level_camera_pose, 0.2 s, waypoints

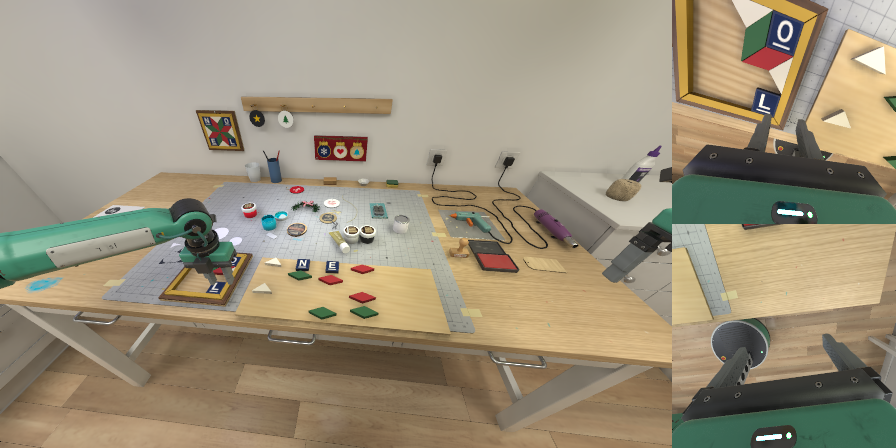R 536 301 250, 0 100 0, 100 0 -3, 110. L -315 496 395, 0 100 1, 100 0 3, 37. Base. Camera 564, 0 61 79, 100 0 0
R634575312500600500600500497110 L421624349500600501600500503037 B500500500

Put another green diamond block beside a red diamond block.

R634575313 L435622345500600501597500524037
